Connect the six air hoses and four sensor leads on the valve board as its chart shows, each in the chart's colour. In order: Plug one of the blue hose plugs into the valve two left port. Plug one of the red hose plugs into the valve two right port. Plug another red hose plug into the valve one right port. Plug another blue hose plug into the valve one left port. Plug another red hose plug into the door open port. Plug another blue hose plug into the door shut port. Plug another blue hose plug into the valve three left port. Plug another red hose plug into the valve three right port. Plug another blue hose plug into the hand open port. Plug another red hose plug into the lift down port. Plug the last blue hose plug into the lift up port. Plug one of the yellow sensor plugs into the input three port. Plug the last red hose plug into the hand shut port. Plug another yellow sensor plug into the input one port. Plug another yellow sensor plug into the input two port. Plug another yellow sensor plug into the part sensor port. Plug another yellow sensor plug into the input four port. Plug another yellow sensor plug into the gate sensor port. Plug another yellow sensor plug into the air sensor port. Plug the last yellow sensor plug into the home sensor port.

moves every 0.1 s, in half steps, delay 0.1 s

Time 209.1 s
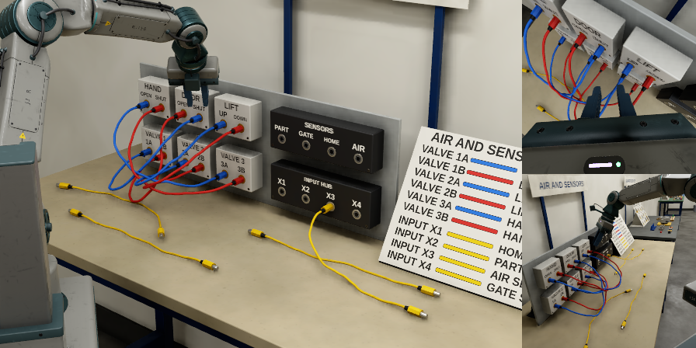C521 R464648733500586550600500500024e396582650

R557558436500462500500
R551570442498462500500e561526519
R546580447498462500500e562534528
R543586452498464500500
R541588454500464500500
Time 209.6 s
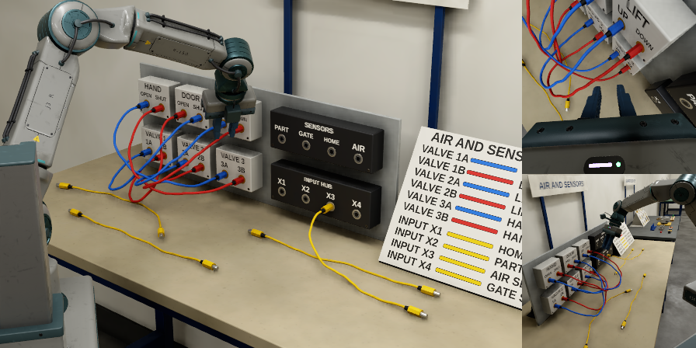C521 R478663717483586547594500534024e412587652

R538588455500462500500
R538588455498462500500
R540590455498464500500
R538586457500466500500e564560518
R533578460500468500500
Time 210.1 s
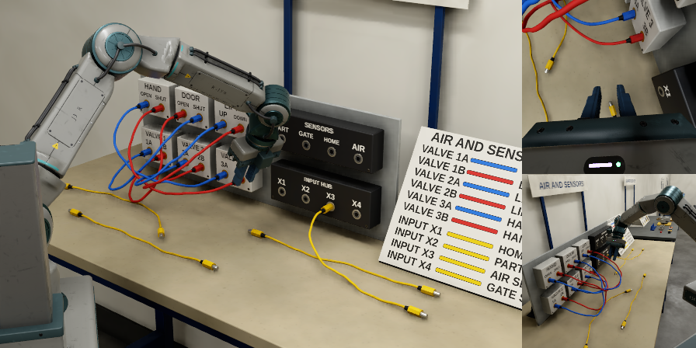C521 R489687705468586539577500563024e431600657

R528564467500472500500
R522550474500478500500
R514532483500486500500
hold
hold
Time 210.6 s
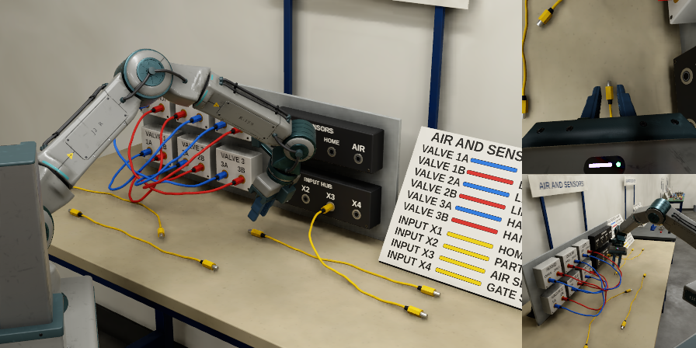C521 R496702697460586531561500579024e443612659

hold
hold
R500520500498502498500
R502538498
R500542498
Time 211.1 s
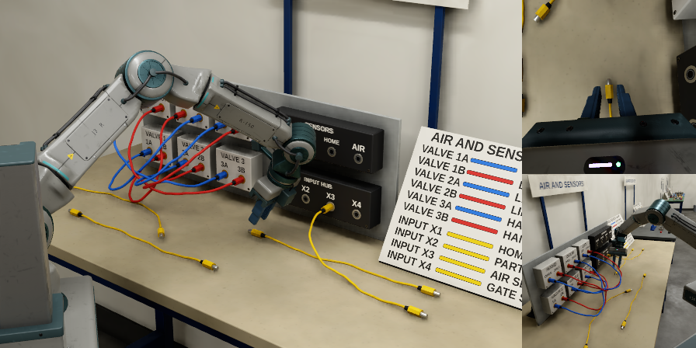C521 R496705697461587531561500579024e443612659

R502534498500502500500
R500528500
R500524500e500514510
R500512500
hold
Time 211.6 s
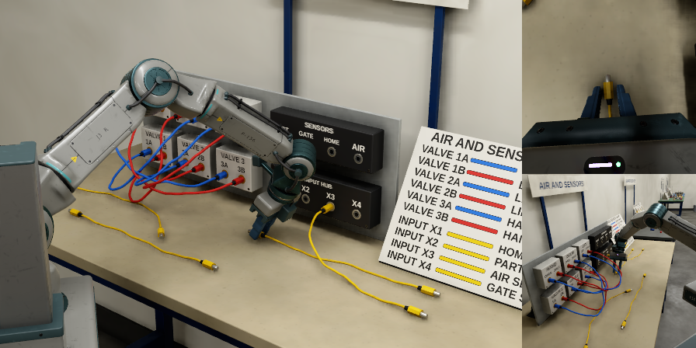C521 R496713696461587531562500578024e445617661

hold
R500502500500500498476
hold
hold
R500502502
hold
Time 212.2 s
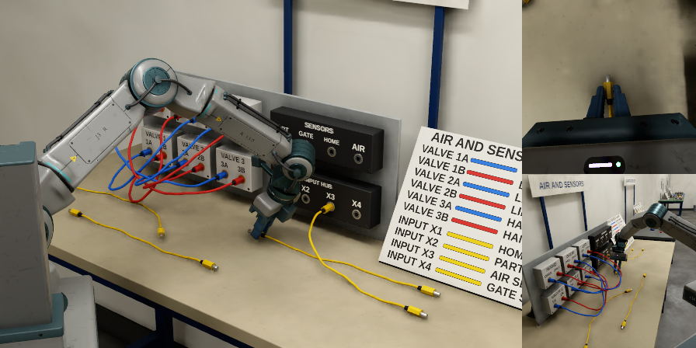C521 R496713696461587531562500578014e445617661

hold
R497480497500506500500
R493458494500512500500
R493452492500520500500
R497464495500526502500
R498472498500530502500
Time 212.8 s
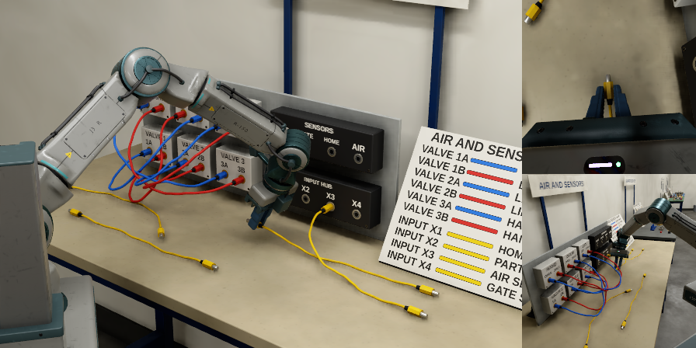C521 R495706695465587535570500571015e442611660

R498472498500532500500
R496468499500534500500
R498468500500536500500
R500466500500538500500e463468492
R500466502500538500500e460468494
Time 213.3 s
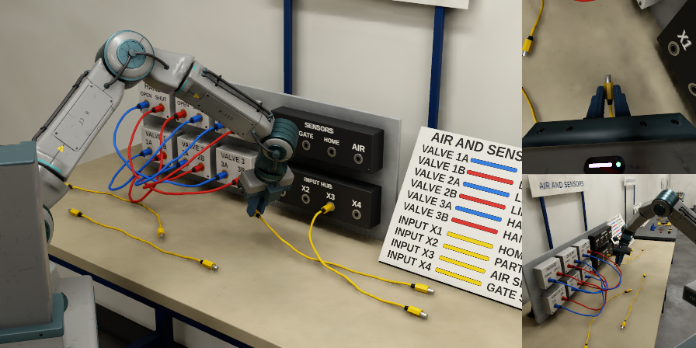C521 R494698695477587544589500546014e435602657

R496466507500538500500e459468493
R496466509500538500500e457468491
R498466510500540500500e457470491
R498466510500540498500e457472493
R498466510500538498500
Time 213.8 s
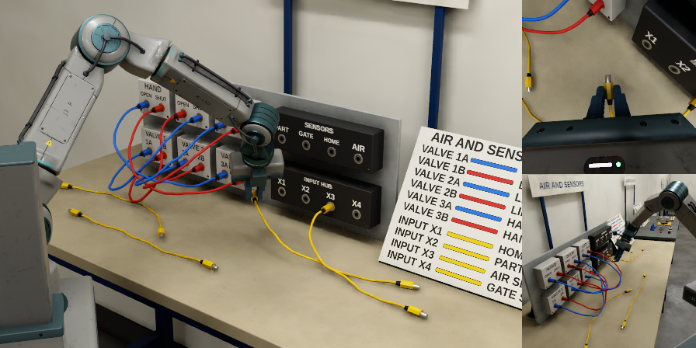C521 R494689697494587549599500512014e424594655

R497470512500538500500
R497490514500540500500
R497512516500540500500
R503524517500540500500
R509526516500538500500
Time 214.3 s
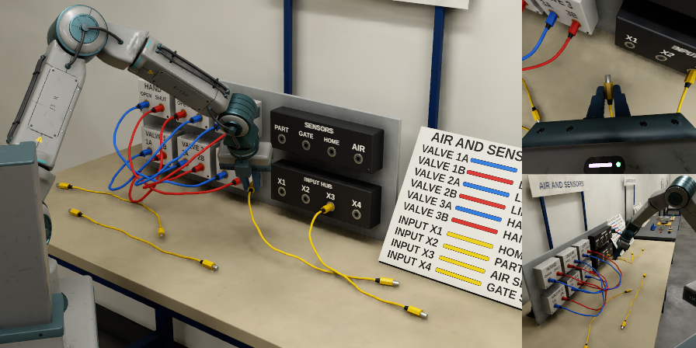C521 R493686700512587548597500476014e414589654

R511526515500536498500
R511522515500532498500e482520529
R513518515502530500500
R513516515502528500500
R513514515500526500500
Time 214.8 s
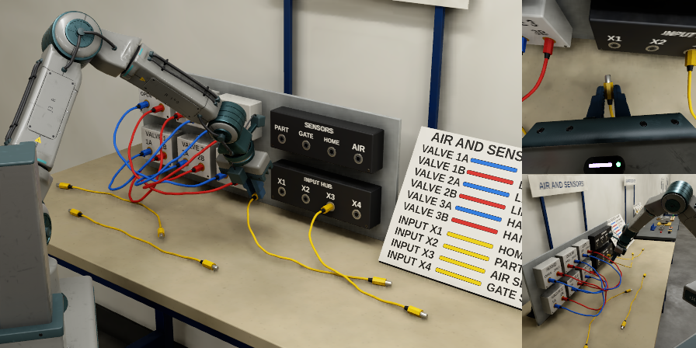C521 R496692704526587542585500448014e410594661

R513514515500524500500
R520520523500516498500
R523524527
R516516520500502500500
R507506508
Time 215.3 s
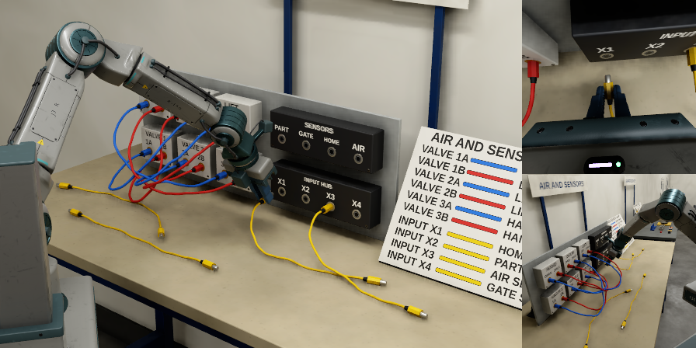C521 R501698710532587538577500436014e409600668

hold
hold
R503498505495500503500
R507498508490500508500
R508498510487500512500
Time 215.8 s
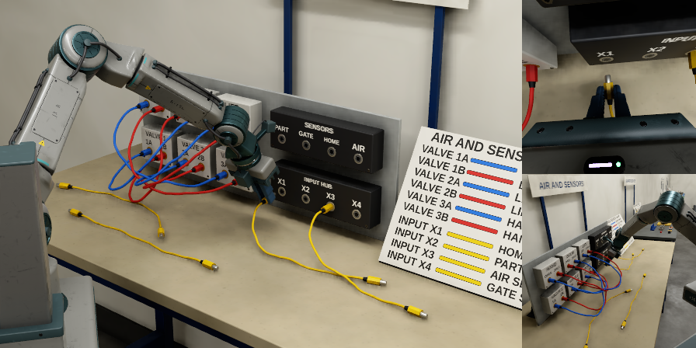C521 R502698711530588536577500436014e410602669

R509500508488500510500
R512498513492500507500
R513500515
R515500517
R513500517
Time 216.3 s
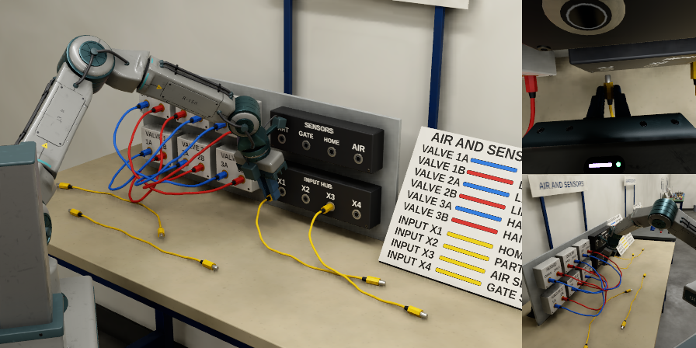C521 R505698714525592529576500436014e413608674

R513500517
R515500517
R516500520
R516500522
R516500520
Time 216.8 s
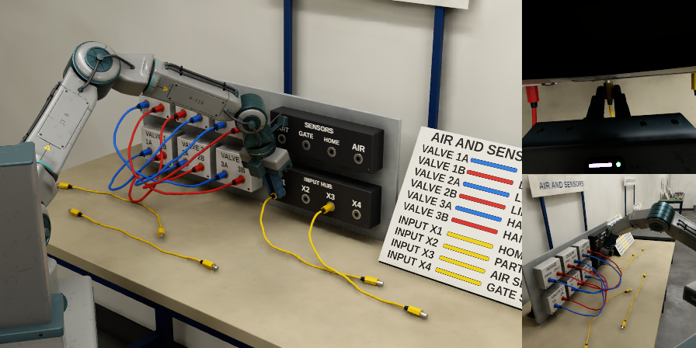C521 R507698717523593528577500436014e416612675

hold
R509500508
R505500503
R502500500
R500500498
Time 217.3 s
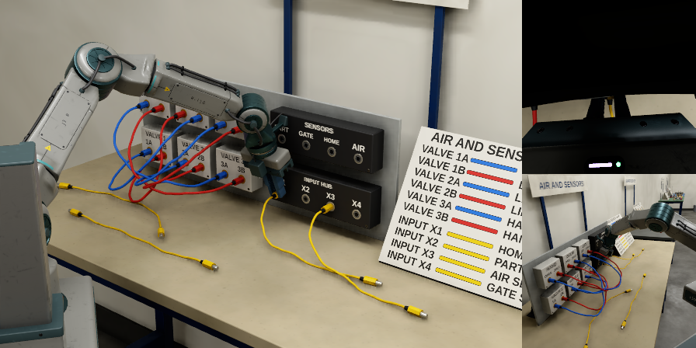C521 R508698717524593529577500436014e416612675

R498498498
hold
hold
R498498498500500498511
hold
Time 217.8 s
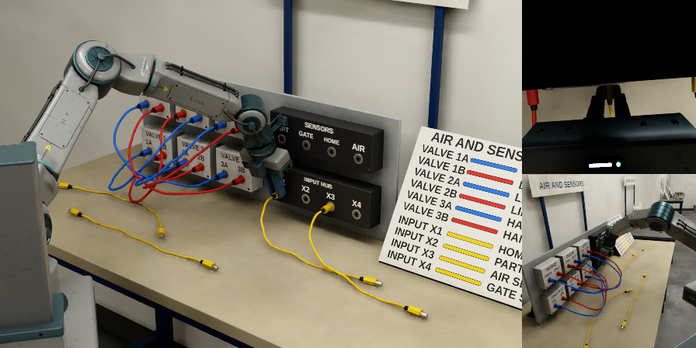C521 R508698717525592530577500436014e415611675

R498498498500500500500
hold
R493490492
R480470477e476474489
R471456465500506500500e461462483
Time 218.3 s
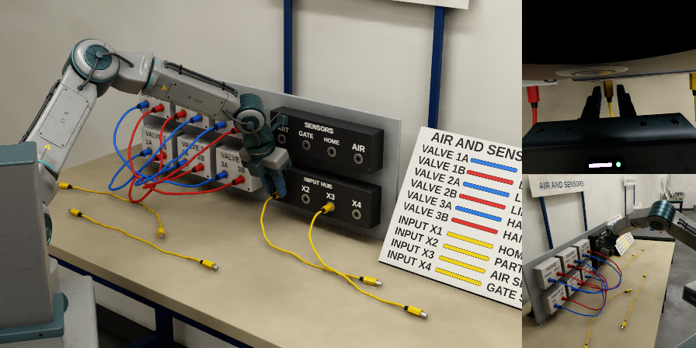C521 R507696716525592530577500436025e415610674

R470456461502516498500e454462484
R472462459502526498500
R472464457502534498500
R473466455500538498500
R471470453500540498500
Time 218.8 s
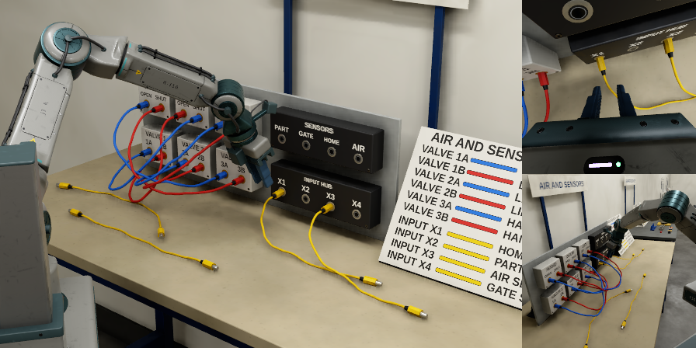C521 R499685705532591525562500421025e402601670

R472476451500540498500
R471484447500540498500
R469494446500540498500e441508508
R467506446501540496500e442518512
R468516448501540496500e446524515
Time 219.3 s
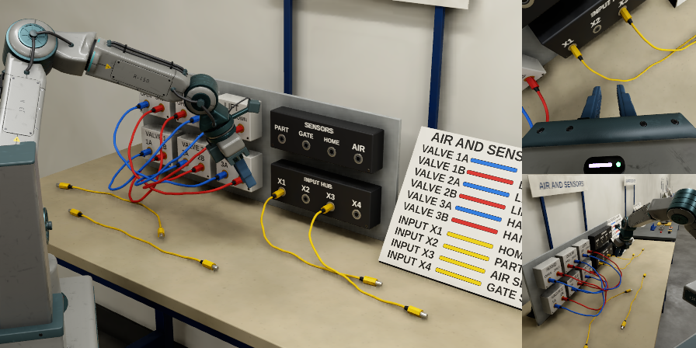C521 R491681692541590513529500404025e387599670

R470522449500540498500e453532521
R472526449500538498500e456538523
R470528451498538498500e456542523
R470528451498540498500e458546524
R470528451500540498500e460548524
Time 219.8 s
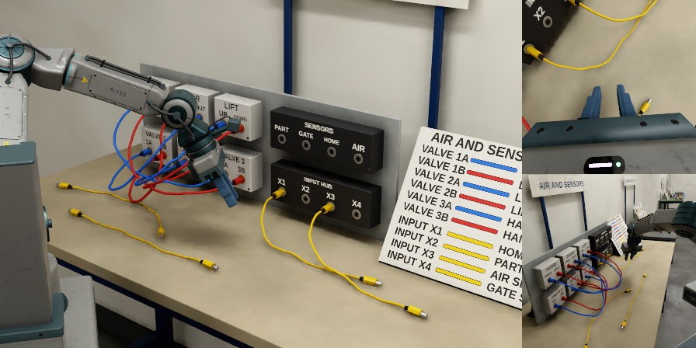C521 R483687678545589497494500400025e374607675

R470528449501540496500e464550523
R468528448498540498500
R469530452498538498500
R474532458498536498500
R477534462498534498500
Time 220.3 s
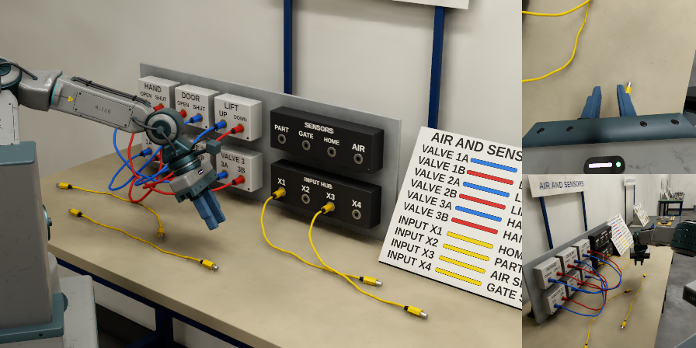C521 R475695665544588481459500409025e365620680

R479536467498534500500
R483534474498528500500
R490526481498520500500
R494516489500512500500
R497506495500506500500
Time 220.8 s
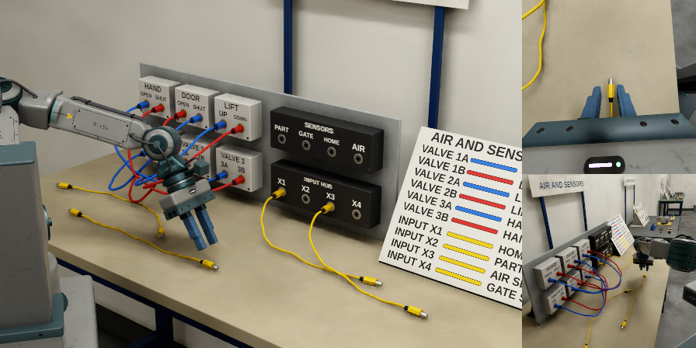C521 R471703658538587469438500422025e363631685

hold
hold
hold
R500518502500502498500
R499536504e502526509
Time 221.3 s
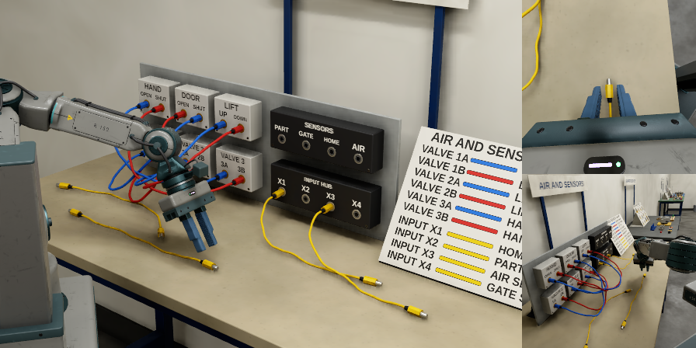C521 R470703658538587468436500423025e363632685

R502540502500502500500e508526510
R502532500500502500500e507520508
R500528500
R500522502
R500514500
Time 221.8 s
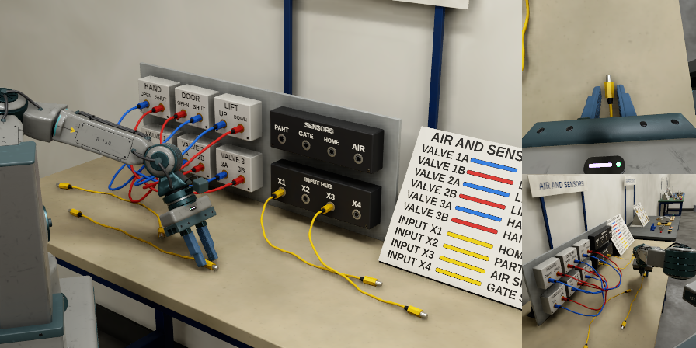C521 R470712658538587467435500424025e364638687

hold
hold
R500502500500500500476
hold
R500502498
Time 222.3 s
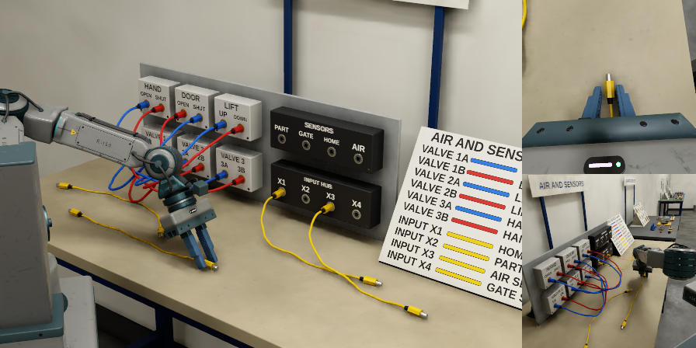C521 R470713658538587467435500424013e364638687

hold
hold
hold
R504470501
R509438506500494500500
R524424520500484500500e505454487
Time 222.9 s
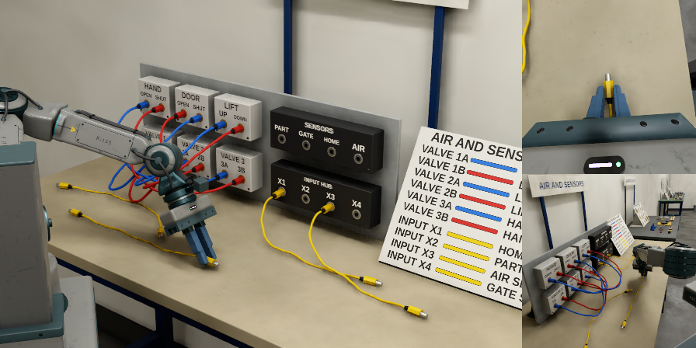C521 R471709658538586468435500424014e364637687

R542430532500474500500e521458490
R556448543500466500500
R559466548500462500500
R556480545500460500500
R552486542500460498500
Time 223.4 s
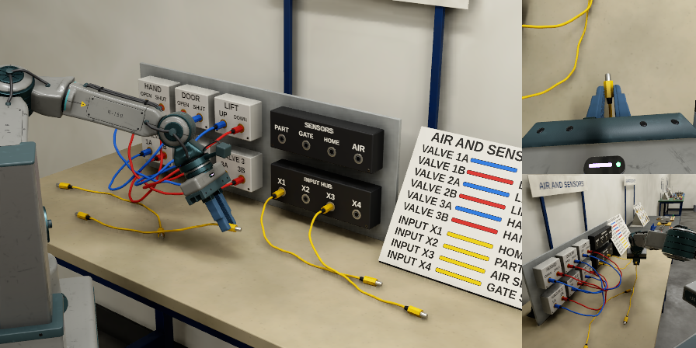C521 R483695668545587479459500409014e370625684

R547488537500460498500
R541490536500460500500e543456483
R540490533500460500500
R536492530500460500500
R534492530500460500500
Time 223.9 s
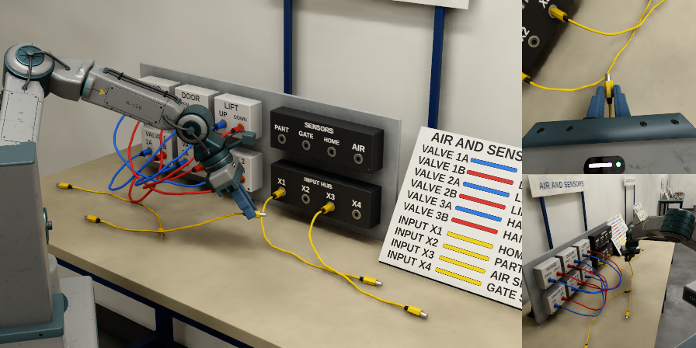C521 R495693678550587497494500400014e382613680

R533494528500460500500
R531496527500460500500e554458469
R529498527500460500500
R527502528500460500500
R525502526500460500500
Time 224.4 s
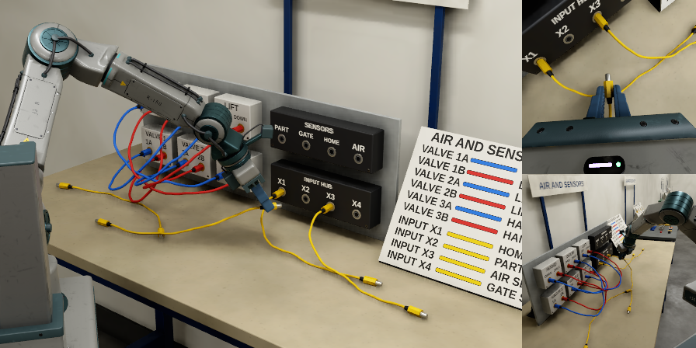C521 R503692685547587515531500405014e396602672

R522502521500464500500
R518504520500468500500
R514506519500470500500e537496488
R515506517500472500500e535500491
R513506515500472500500e535502489
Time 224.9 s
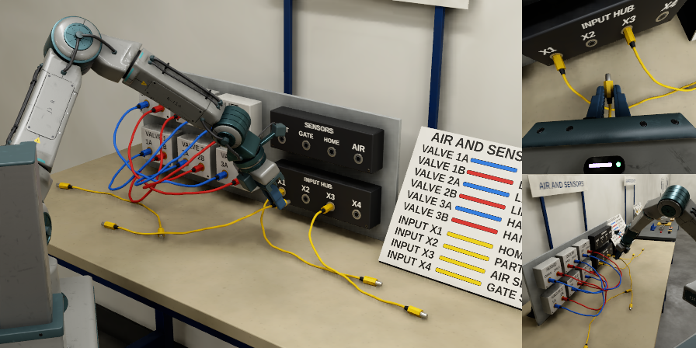C521 R508693691540587529558500419014e409597665

R513506515500472500500e535502489
R513506515500472500500e535504491
R515508517500474500500e533508497
R517516524500484500500e531520507
R522520529e525530516
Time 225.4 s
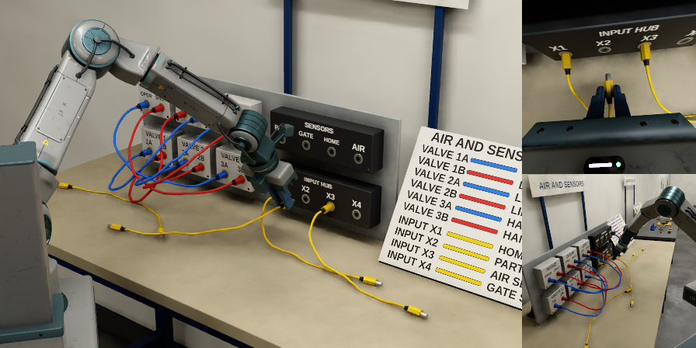C521 R512695696532587538576500435014e418598663

R516516522500498500500e515524514
hold
hold
R500498500
hold
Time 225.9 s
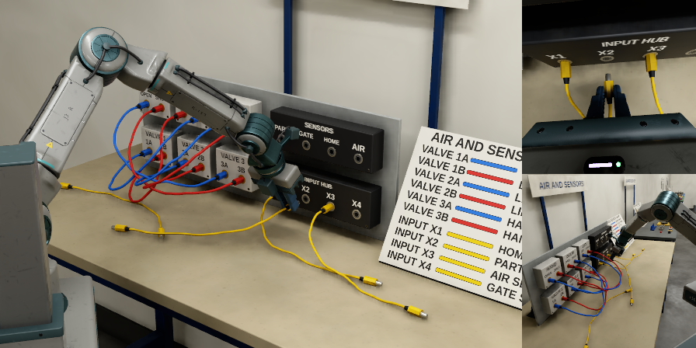C521 R515698699532587538577500436014e421602666

hold
R505500505
R512500513
R515500517
R515500517
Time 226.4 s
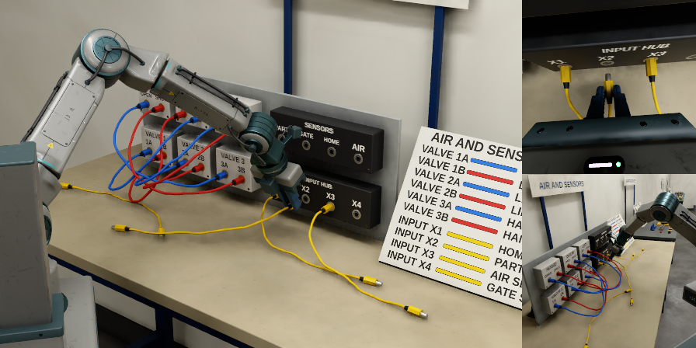C521 R517698701532587538577500436014e422604666

R515498517
R515498517
R513500517
R513500517
R516500520
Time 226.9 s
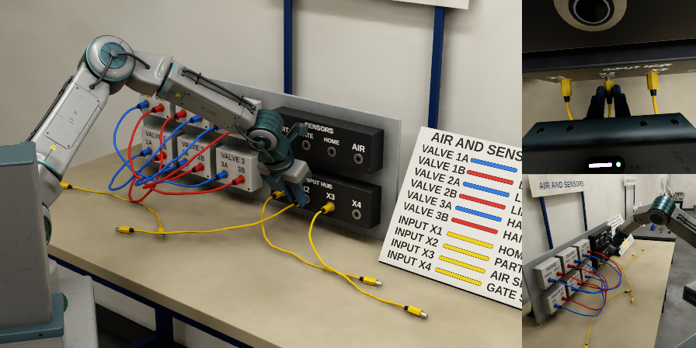C521 R520698705531587538577500436014e424607668

R518500522502500498500
R516500520
hold
R508500510
R505500505
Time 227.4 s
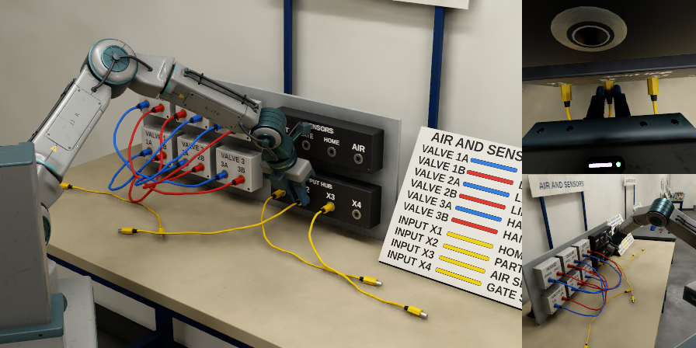C521 R521698706531588537577500436014e425609669

R502500502
R500498500
R498498500
hold
hold
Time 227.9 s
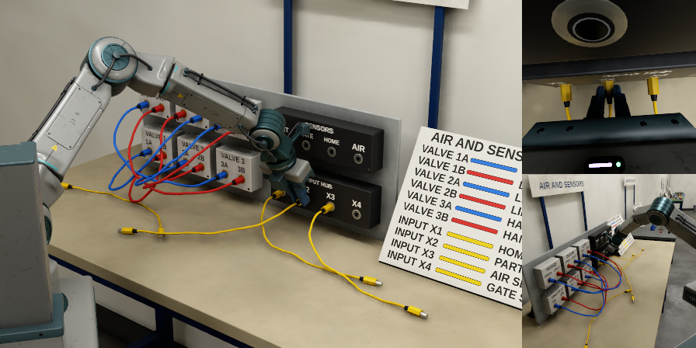C521 R521698706532587538577500436014e425608668

R498498500500500500511
hold
hold
hold
R494490490
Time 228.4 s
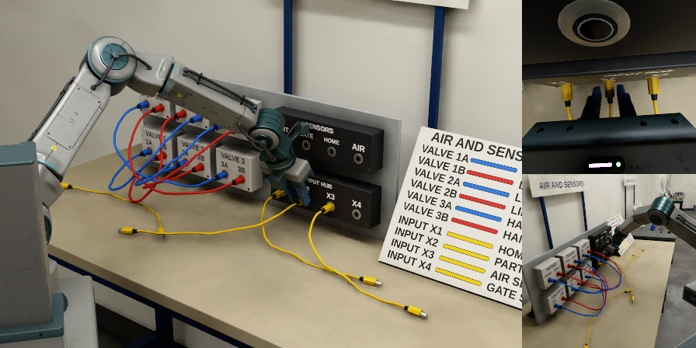C521 R521697706532587538577500436025e425608668

R483472476
R472458467500494500500
R466460468500486500500e480458471
R464468476500476500500e486462470
R463476482500470500500e495466468
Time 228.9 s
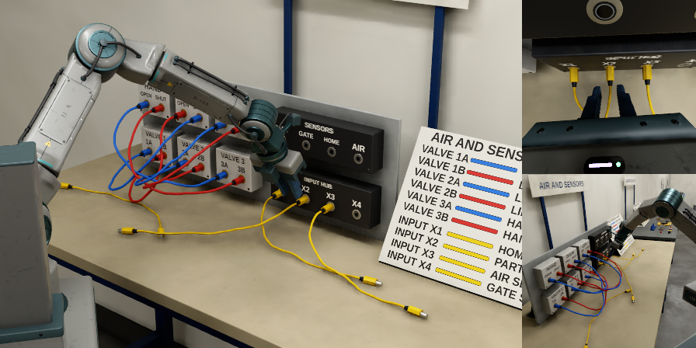C521 R515690700529587541581500441025e421600664

R459480483500464502500e499468467
R454482484500462502500
R450482485500460500500
R446484486500460500500
R443486488498462502500
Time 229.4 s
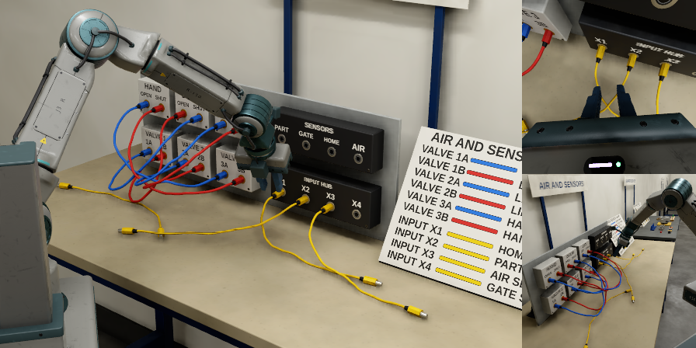C521 R503684696514586549596500472025e419591655

R443488488498462502500
R443490490500460500500
R441492487500460500500
R439492489500460502500e487486483
R437494490500460502500e485486486
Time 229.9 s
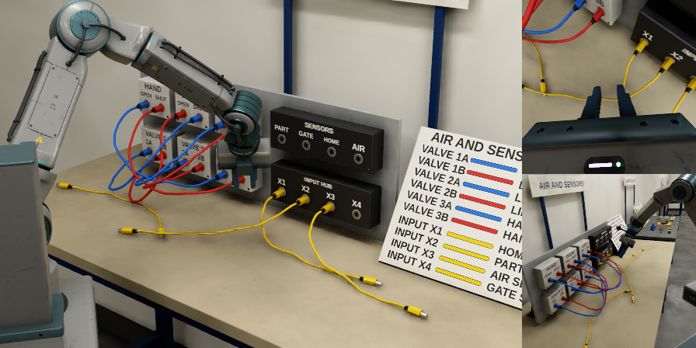C521 R488681693497587550600500507025e417585647

R437496490500462500500
R435498490500462500500
R432502494498460502500
R429508495498460502500
R429512497500460500500
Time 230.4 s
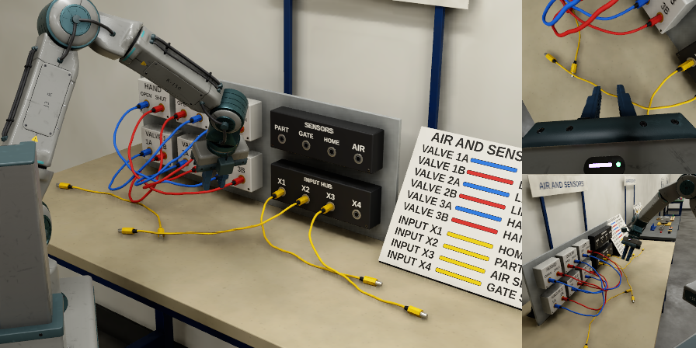C521 R470681690479587545591500542025e413581643

R429516499500462500500
R428522503500462500500
R427524509498460500500
R425524515500460500500e484506517
R424526519500460502500
